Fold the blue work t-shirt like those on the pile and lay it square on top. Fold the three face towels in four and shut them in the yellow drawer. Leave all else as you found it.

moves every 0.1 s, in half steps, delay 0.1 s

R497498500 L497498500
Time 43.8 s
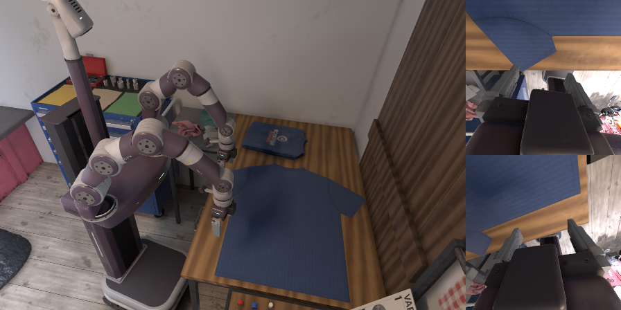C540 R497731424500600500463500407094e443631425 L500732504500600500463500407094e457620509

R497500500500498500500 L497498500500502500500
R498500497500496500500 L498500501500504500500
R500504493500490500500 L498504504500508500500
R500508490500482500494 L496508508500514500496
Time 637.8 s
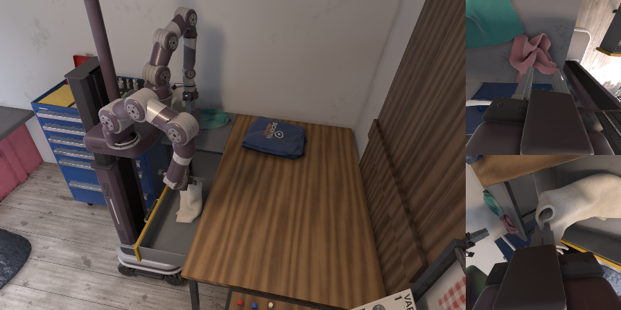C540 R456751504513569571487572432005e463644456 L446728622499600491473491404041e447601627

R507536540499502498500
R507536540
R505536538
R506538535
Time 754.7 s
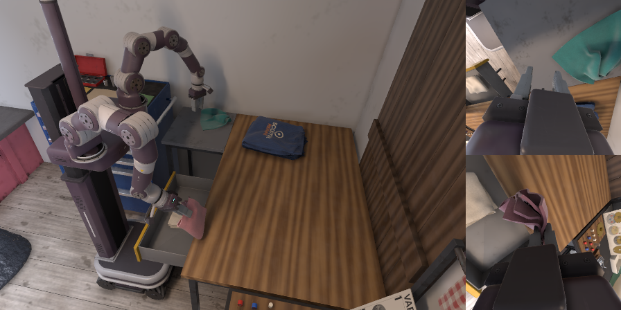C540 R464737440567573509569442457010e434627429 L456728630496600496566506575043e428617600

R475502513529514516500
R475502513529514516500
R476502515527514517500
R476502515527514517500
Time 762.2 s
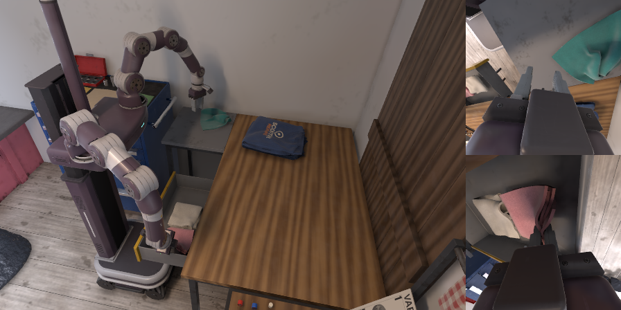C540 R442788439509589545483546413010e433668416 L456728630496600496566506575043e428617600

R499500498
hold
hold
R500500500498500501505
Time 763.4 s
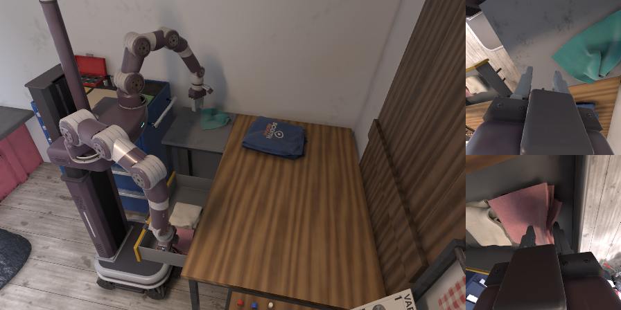C540 R442788436505597522482522404043e438663423 L456728630496600496566506575043e428617600

R496490495482500506500
R495492496488500504500
R498494497491500501500
R499498498
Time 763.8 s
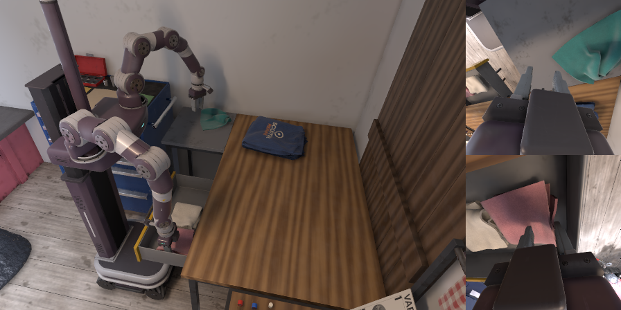C540 R441786435502599510481510402043e440660429 L456728630496600496566506575043e428617599

R497498500500500500503
hold
R499500498
hold
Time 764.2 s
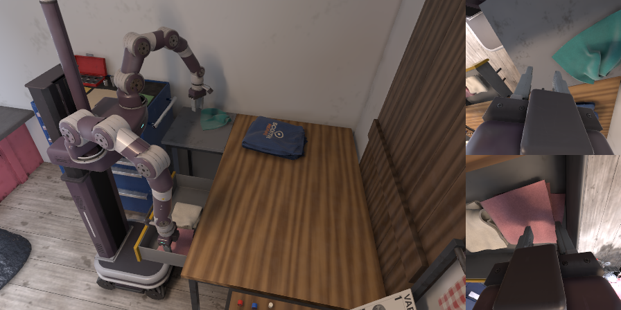C540 R441786435502600509481509402046e440660430 L455728630496600496566506575043e428617599

hold
hold
R497492500 L500504500502498499500
R497484500498500501500 L504512502
R497470500 L511522505505496496500
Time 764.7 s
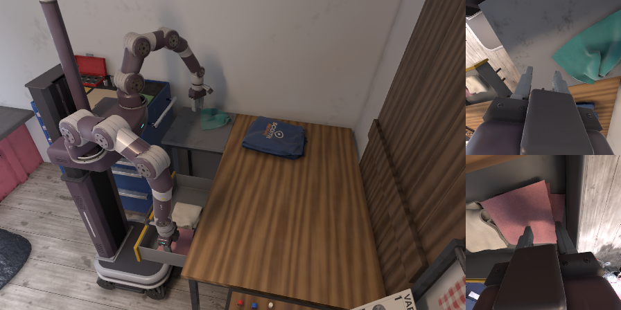C540 R441786435502600509481509402046e440659430 L456728630496600496565505576043e428617599

R498456501497500500500 L516534508508492494500
R498442501496500501500 L518546511510488493500
R498432504497500502496 L519552513510486490500
R499428508500500500500 L517554510509488491500
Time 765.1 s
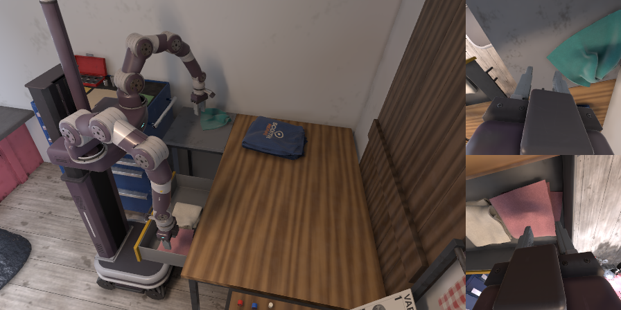C540 R442776435501600506481506402046e439650433 L459736632500600501561499579043e431623601

R500428510504500499496 L513552508506490495497
R502428516510500500500 L509548509505492496500
R505432524513500498500 L508544507502494496500
R503444525513500498500 L505536504500496497500
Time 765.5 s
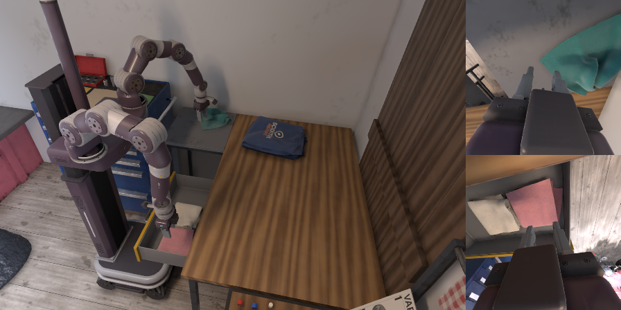C540 R443760438502600509481509402038e440634433 L463748634503600505554494584040e434633603

R501456522512500499497 L501526502502496499500
R497472517 L498516501
R497484510504500499500 L497506500
R498492504 L497502500
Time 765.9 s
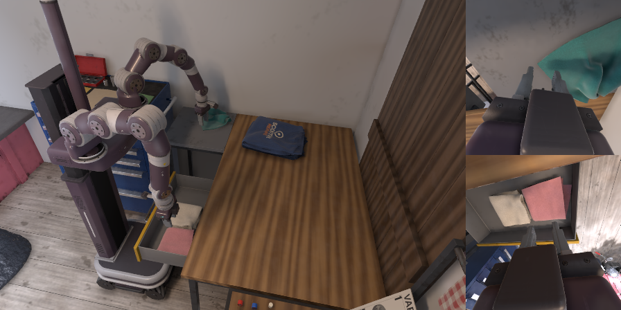C540 R444750442503599515481516403035e440624434 L464755635503600506552493585040e435639604

hold
hold
hold
hold
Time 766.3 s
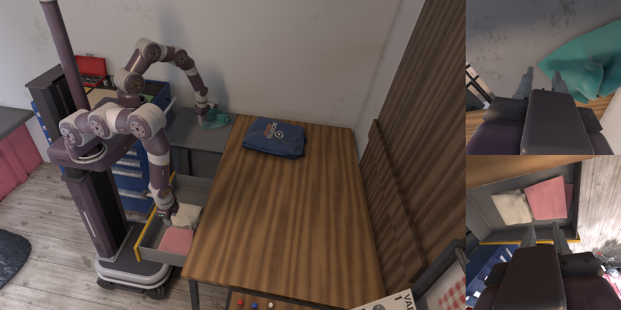C540 R444749443503599517481517403035e440623434 L464756635504600506552493585040e435640604

hold
L498496497
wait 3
L497500500
L497502500
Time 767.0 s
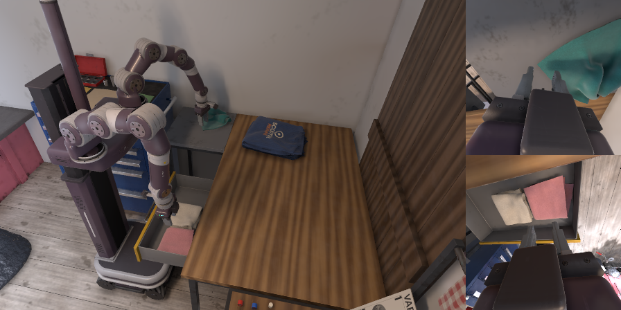C540 R444749443503599517481517403035e440623434 L464755635504600506552493585040e435639604

L496508498500498500500
L496512498
L497518500
L497522500
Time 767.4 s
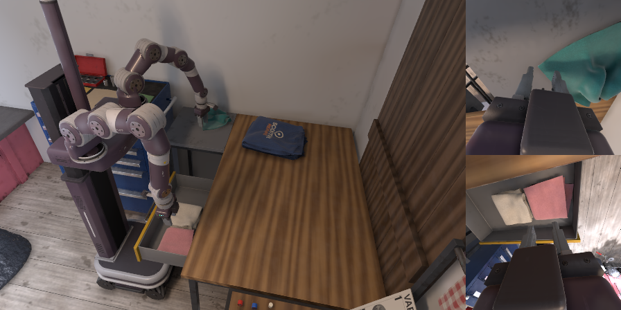C540 R444749443503599517481517403035e440623434 L463758635503600506551493586040e436641605

L496524498
L496522498
L497518500
L497514500
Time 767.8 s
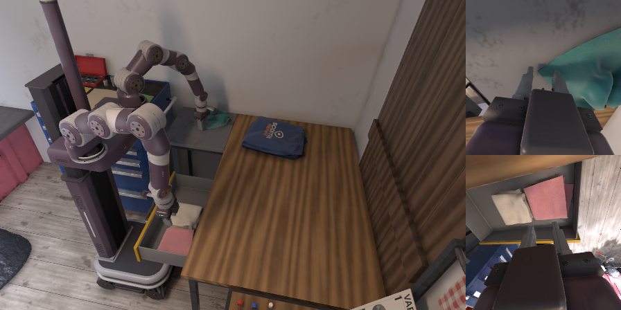C540 R444749443503599517481517403035e440623434 L463764635503600506551493586040e436646605

L499508498
L499504498
hold
hold
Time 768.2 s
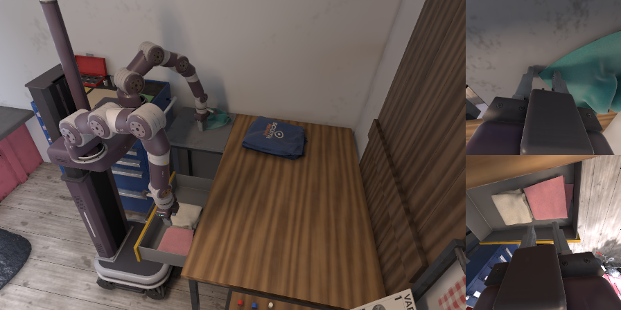C540 R444749443503599517481517403035e440623434 L463766635503600506551493586040e436648606

hold
L497500500
L497502500
L499502498
L499502498
L499504498
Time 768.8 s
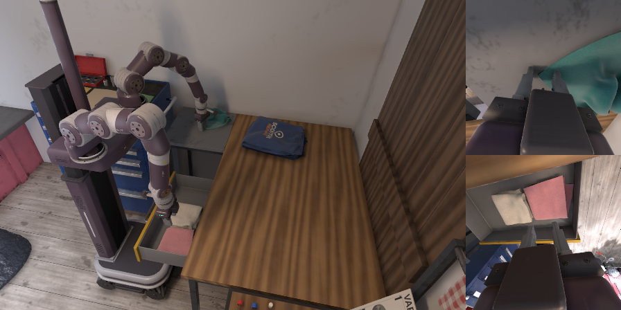C540 R444749443503599517481517403035e440623434 L463767635503600506551493586040e436649606

hold
L496502498
hold
L499502498500500500494
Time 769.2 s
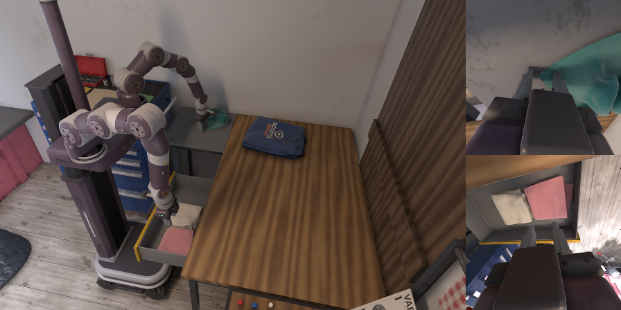C540 R444749443503599517481517403035e440623434 L463767635504600506551493586040e436650606

L498504501
L501504504498500501494
L502502506
R498498501 L501502504500500500495
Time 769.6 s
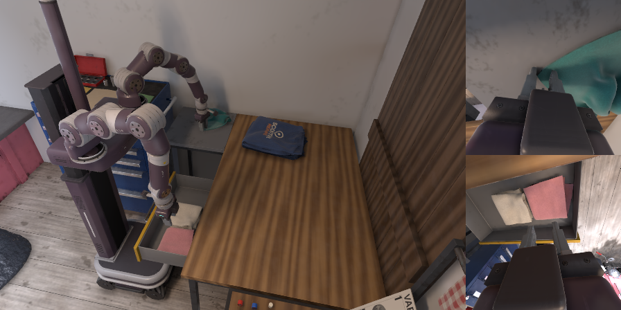C540 R444749443503599517481517403035e440623434 L463767635503600506551493586028e437650606

L501504504
L501502504500500500494
L501504504
L500504503500500500494
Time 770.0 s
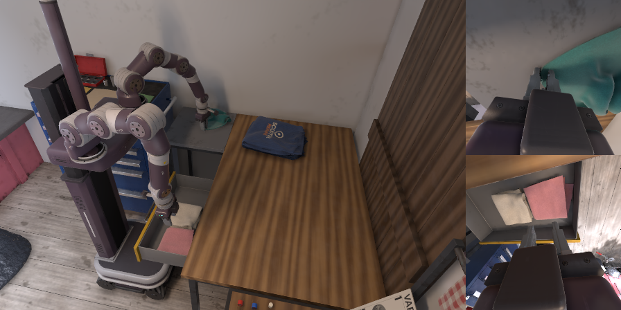C540 R444749443503599517481517403035e440623434 L464767636504600506551493586016e437651606

L501504504
L501504504498500501497
L502504506
L501502504500500500495
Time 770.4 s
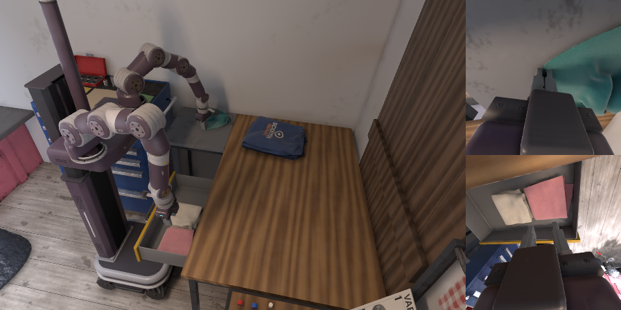C540 R444749443503599517481517403035e440623434 L465767637503600506551493586007e437651607

L501504504
L500504503
hold
hold
hold
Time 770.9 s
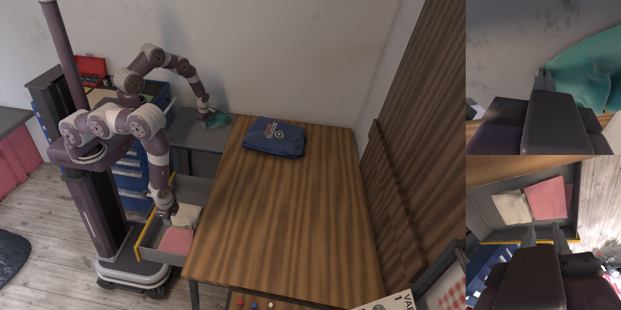C540 R444749443503599517481517403035e440623434 L465767638503600506551493586003e437651607

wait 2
L498494504
L499484506
L499466506500502500500
L500446507500506500500
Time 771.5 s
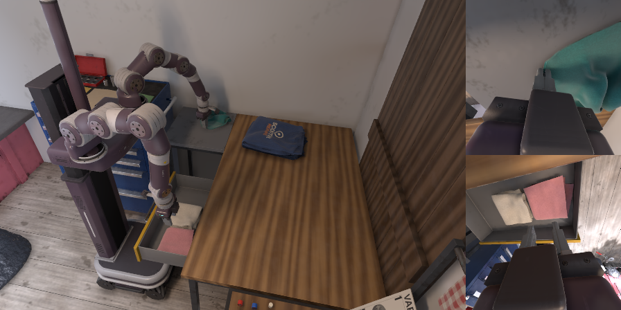C540 R444749443503599517481517403035e440623434 L465765639503600506551493586003e437650607

R497498500502498496500 L499428506500512500500
R498498501504494495500 L500416503502518499500
R499494506506490491500 L500414500503524500500
R499490513506488488500 L500416500503530500500
